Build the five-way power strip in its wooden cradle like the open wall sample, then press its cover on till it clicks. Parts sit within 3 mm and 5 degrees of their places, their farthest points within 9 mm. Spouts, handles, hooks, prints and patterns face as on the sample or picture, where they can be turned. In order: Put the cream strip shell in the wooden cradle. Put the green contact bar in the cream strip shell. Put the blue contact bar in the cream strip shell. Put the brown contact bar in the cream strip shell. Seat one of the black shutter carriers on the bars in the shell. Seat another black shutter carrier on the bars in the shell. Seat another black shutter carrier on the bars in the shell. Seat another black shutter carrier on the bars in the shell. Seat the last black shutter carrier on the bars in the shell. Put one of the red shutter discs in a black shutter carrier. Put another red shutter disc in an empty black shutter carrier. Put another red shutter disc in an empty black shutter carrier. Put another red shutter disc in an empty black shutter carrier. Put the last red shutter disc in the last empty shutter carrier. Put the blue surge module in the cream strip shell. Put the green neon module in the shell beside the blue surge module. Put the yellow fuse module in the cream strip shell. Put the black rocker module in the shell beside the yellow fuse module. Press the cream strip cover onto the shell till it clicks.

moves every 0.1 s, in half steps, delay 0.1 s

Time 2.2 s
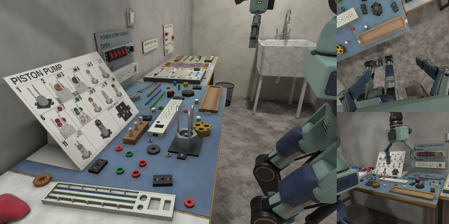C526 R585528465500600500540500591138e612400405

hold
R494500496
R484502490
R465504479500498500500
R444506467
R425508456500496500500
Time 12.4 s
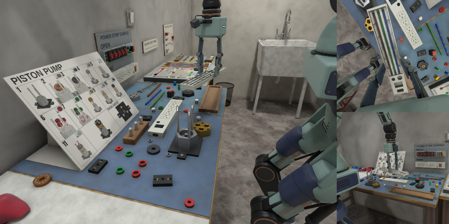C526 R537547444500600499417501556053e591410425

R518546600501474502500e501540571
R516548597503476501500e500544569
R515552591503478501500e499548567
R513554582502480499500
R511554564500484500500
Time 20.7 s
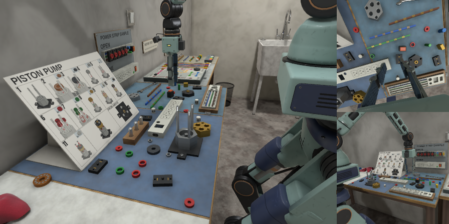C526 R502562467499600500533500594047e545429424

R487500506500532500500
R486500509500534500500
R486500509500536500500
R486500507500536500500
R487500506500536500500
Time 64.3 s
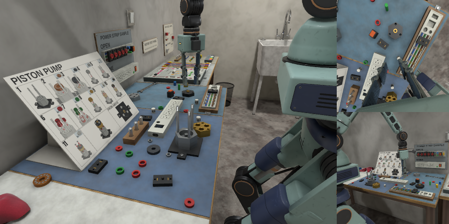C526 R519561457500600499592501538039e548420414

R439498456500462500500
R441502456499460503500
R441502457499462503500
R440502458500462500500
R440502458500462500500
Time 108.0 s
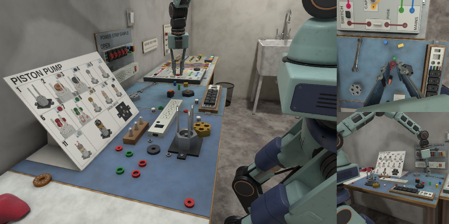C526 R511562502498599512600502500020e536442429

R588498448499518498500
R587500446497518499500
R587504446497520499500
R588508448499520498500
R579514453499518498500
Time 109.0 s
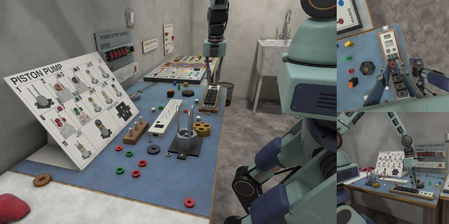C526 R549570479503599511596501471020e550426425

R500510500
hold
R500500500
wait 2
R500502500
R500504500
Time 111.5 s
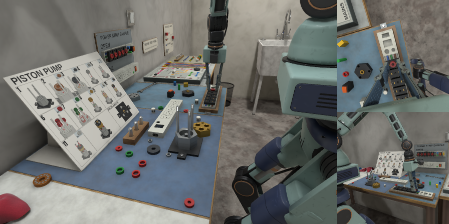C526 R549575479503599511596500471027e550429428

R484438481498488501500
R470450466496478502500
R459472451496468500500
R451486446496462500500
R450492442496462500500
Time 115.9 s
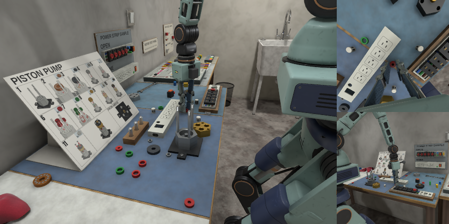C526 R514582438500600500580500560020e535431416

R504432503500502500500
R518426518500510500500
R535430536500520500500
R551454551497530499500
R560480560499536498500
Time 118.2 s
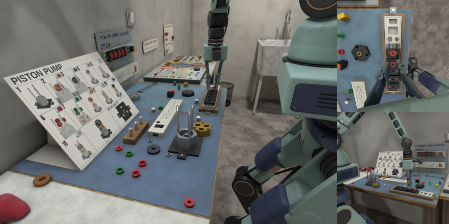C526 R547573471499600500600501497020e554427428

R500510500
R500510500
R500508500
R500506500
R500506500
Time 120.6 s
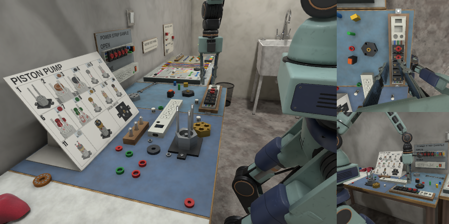C526 R539564470499600499600501496031e552423422

R400486482496504500500
R399490480496504500500
R400492482496504500500
R400496482495502503500
R399498480495502503500
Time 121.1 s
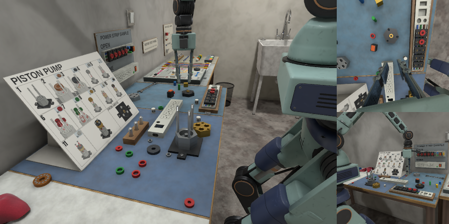C526 R511560464500600494600500492031e540426415

R399500480496504502500
R399502480496504502500
R397504481496504502500
R400506482496504502500
R399508480495504503500
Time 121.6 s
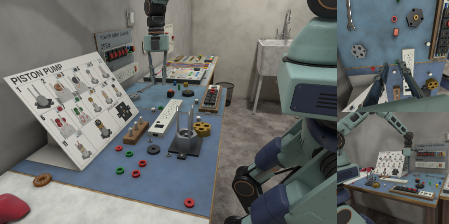C526 R483560459499599490599500489031e528435413

R400512482
R407518483496502502500
R418526482496502502500
R442536486
R468542489499502503500
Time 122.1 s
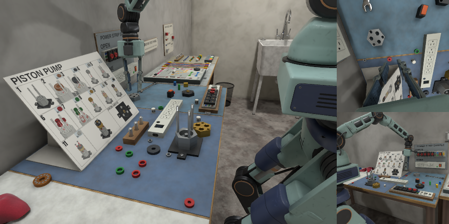C526 R458565453498599486599500487031e517451413

R486534494
R496520497
R499510498
hold
R500500500
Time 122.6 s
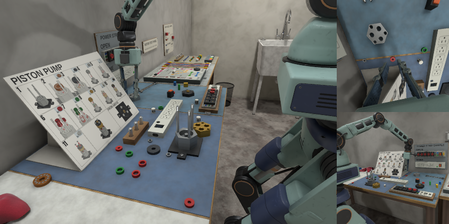C526 R456572452497599485599500486031e514457413

hold
hold
hold
R500508500
R499516498
R500528496
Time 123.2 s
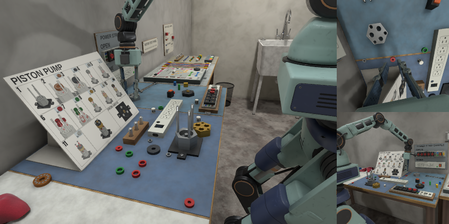C526 R456573452497599486599501486032e514458413

R499534494
R499536494
R500532496
R501522497
R501516497
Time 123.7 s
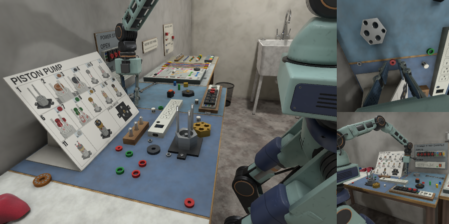C526 R456581451497599485599501486031e513463414

hold
hold
R500500500500500500481
R500500500
hold
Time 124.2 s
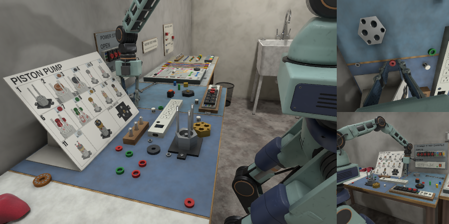C526 R455583450497599485599501486025e512464414

hold
hold
hold
R501488502
R500474504
R504452509
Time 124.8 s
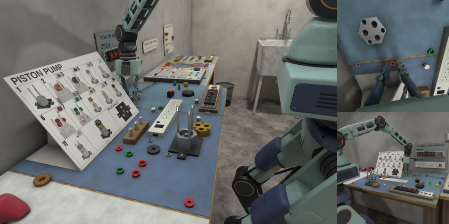C526 R455581451497599486599501486020e512463414

R512436510
R533424513500502500500
R558428514
R580450514499504498500
R596472514499506498500
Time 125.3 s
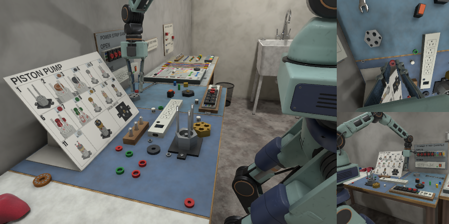C526 R465564454496599486599502484020e518448413

R603488510
R605490511499504498500e541452502
R603494510499506498500e539460503
R605496511499506498500e542462509
R605498511499504498500e543466510
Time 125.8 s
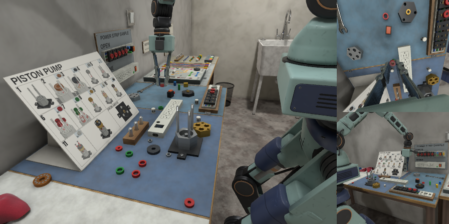C526 R493561457496599486598501479020e531433413

R605500511499504498500
R603504510499506498500
R603506510499506498500
R603506510500504500500
R603510510500504500500
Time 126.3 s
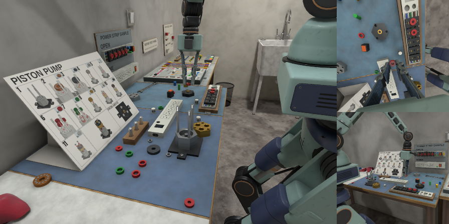C526 R521561460495599486597501475020e543425417

R596516509499504498500
R584524508499504498500
R562534508
R538540504
R516534501
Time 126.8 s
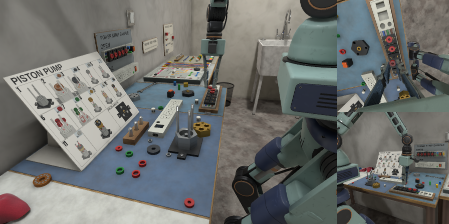C526 R543568463495599486596501472020e553425425

R504522500
R500512500500502500500
hold
hold
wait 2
R500502500
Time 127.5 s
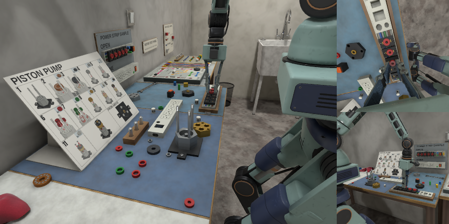C526 R544572463495599486596501471020e553428428

R500504500
R499508498
R499510498
R500510500
R501508502
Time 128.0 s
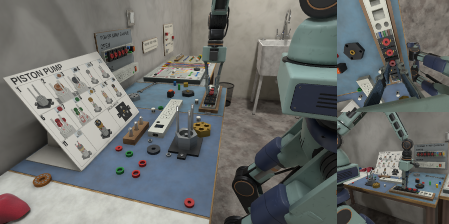C526 R544574463495599486596501471020e553429429

R500506500
R500504500
R500504500
hold
hold
R500500500500500500510
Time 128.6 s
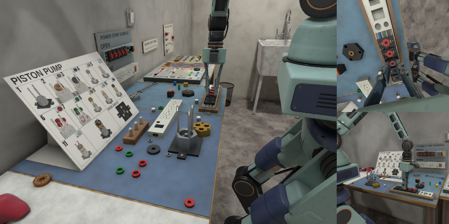C526 R544575463495599486596501471020e553430430

R500500500500500500506
hold
hold
hold
hold
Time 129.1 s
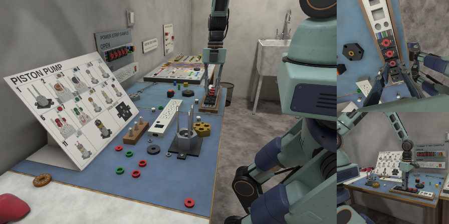C526 R544575463495599486596501471026e553430430

R500490500
R497474499500500500505
R488454490502498499500
R475442476502496499500
R456450455502494499500
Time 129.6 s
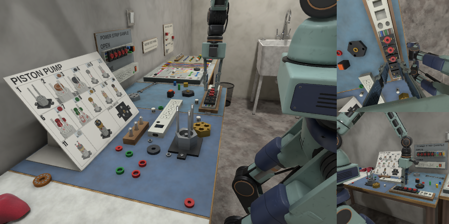C526 R543568461495599487596501472031e553426426

R438464437502492499500
R427476427504490498500
R425484423504490498500
R426490425502490499500
R423492424502490499500
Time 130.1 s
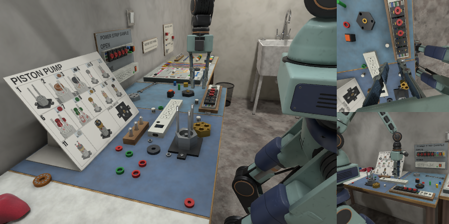C526 R525560443497599490598501480031e548417409

R426494425502490499500
R426494425503488501500
R424496426503490501500
R423498424503490501500
R423500424503490501500
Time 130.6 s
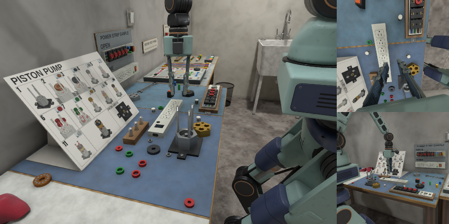C526 R504559422499600492599500490031e540416394

R426500425503490501500
R425502423503490501500
R424506421503490501500
R425508423503488501500
R426510425503490501500
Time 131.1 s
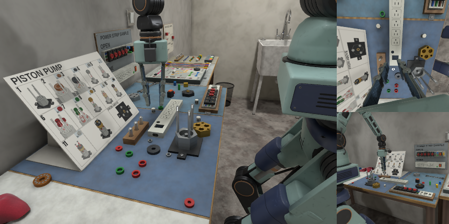C526 R484559400500600495600500500031e532419380

R426510425503490501500
R426512425503490501500
R427518429503490501500
R435526434503490501500
R453536454
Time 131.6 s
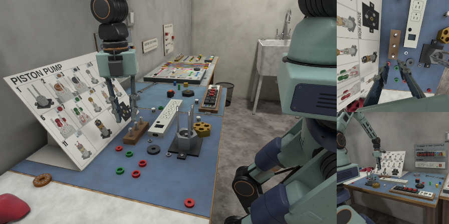C526 R464563380501600499600499509031e522428367

R473542471501496502500
R488536488
R496524497
R499510503
hold
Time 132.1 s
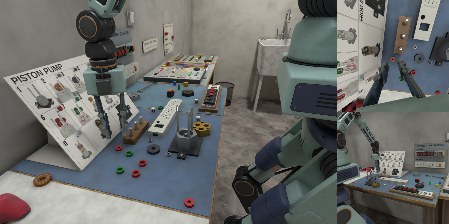C526 R459572375500600499599500512031e515436363

hold
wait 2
R500508500
R502518499
R502528499
R500534500
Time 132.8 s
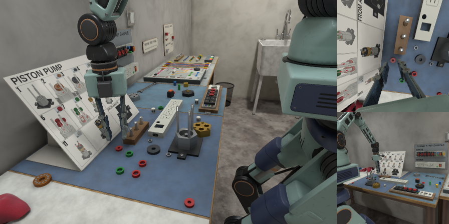C526 R459574375500600499599500512031e514438363

R498534501
R500532500
R500524500
R500516500
R500508500
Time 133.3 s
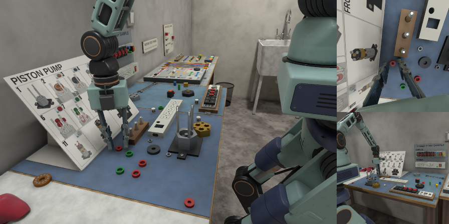C526 R459582374500600499599500512031e511443363

hold
hold
R500500500500500500482
hold
hold
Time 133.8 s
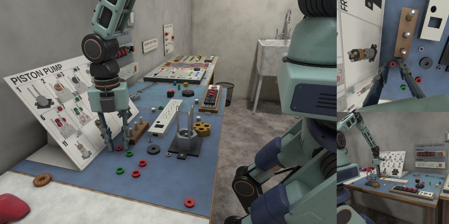C526 R459583375500600499599500512029e510444364

hold
hold
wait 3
R500488500
R501474502
R504450505
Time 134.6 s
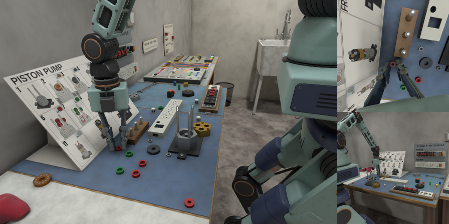C526 R459582374500600499599500512019e511443363

R509432509500502500500
R526426525500504500500
R546432544500506500500
R562450559499510498500
R573470567499510498500
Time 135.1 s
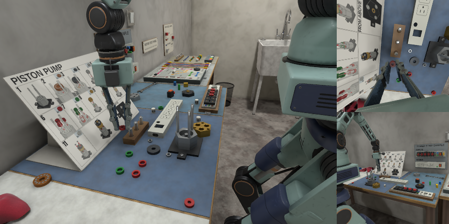C526 R464566380499600499600501509019e520430366

R577486572499510498500
R577490572502510499500
R576492574502512499500
R577494572501512497500
R577496572499510498500
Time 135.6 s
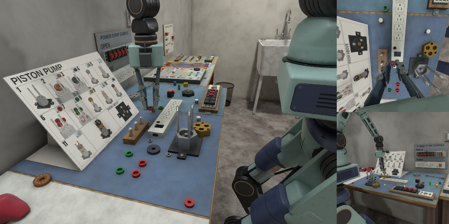C526 R485560400499600499600501499019e531419376

R575496572500510500500
R578498573500510500500
R578500573501512497500
R578502573501512497500
R577506572502510499500
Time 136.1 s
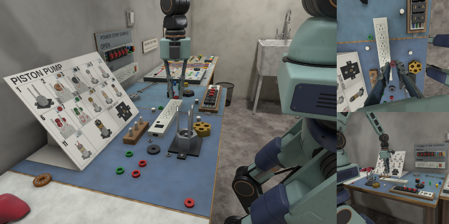C526 R506560420499600499599501488019e539415389

R575508572502510499500
R576508570499510498500
R577510572499510498500
R577512572502510499500
R572518570502510499500
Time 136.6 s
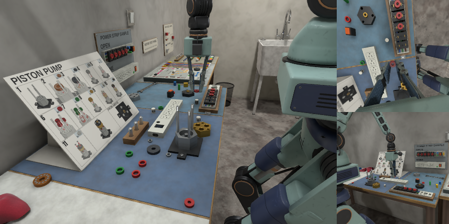C526 R527562440499600499598500479019e546415403

R564526562502510499500
R548534543500508500500
R528538526
R512534512502502499500
R504524503
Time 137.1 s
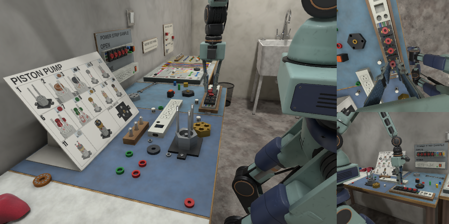C526 R541569454499600499596501472019e551421418

R500510500
hold
hold
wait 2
R500502500
R500506500
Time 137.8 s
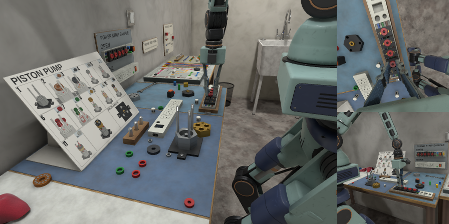C526 R542573454499600500596500471019e550423420

R500508500
R500510500
R500510500
R500508500
R500506500
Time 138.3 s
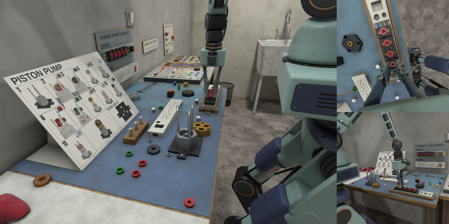C526 R542575454499600500596500471019e550424422

R500504500
R500504500
hold
hold
R500502500500500500510
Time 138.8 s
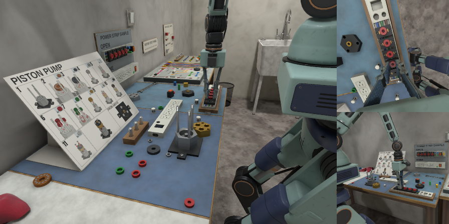C526 R542576454499600500596501471019e549425422

R500502500500500500506
hold
hold
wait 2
R500488500
R498472496500500500506
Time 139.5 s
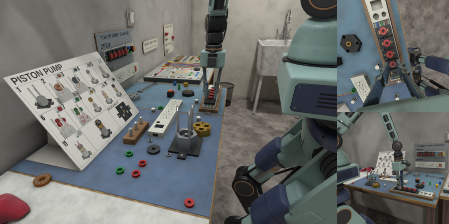C526 R542576454499600500596501471025e549425423

R490454485500496500500
R482442471500494500500
R463448447497490499500
R448464425496484500500
R439476412496482500500
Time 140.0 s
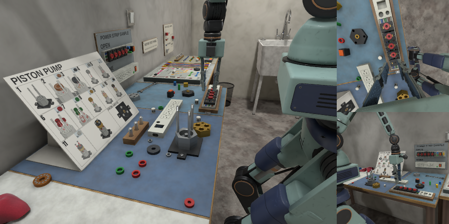C526 R538564448499600499597501476031e550416410

R438484410497482499500
R435488412498480501500
R434490414496480502500
R432492415496482500500
R430494416496482500500
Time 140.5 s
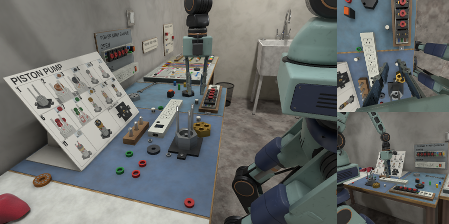C526 R521559424499600497600500493031e547412394

R428496415496482500500
R427496418496480502500
R425496419496480502500
R425498419496482500500
R432502415496480500500
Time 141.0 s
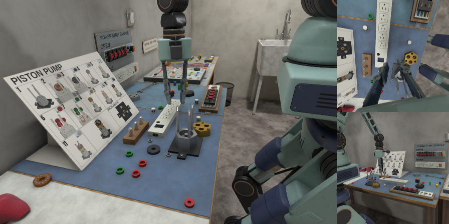C526 R501558401501600494599500511031e540413382

R444502407496478500500
R463502400496478500500
R478504395496478502500
R497508393496478502500
R513508394496478500500
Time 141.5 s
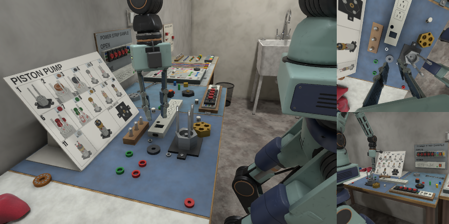C526 R488559375503600491595500531031e534416371

R525508397496480500500
R535508398496480500500
R545510400496480497500
R547512404496482497500
R547518408497484499500
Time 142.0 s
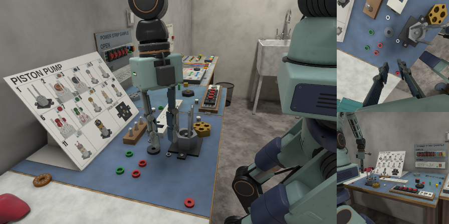C526 R496561346506599490587500549031e536416360

R544524416497484499500
R535532434497488499500
R524538457497492499500
R513532480
R504522494
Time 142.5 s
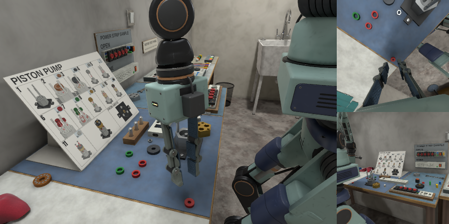C526 R507569327508599489580500560031e534420350

R502510499
hold
R500500500
hold
hold
R500508500
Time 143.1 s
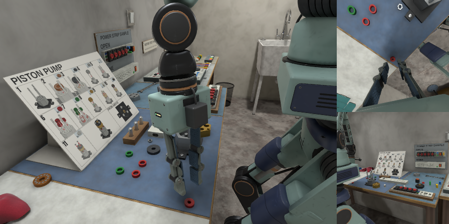C526 R507572326508599488580500560031e532422350

R501518497
R503528496
R503532496
R503534496
R503532496
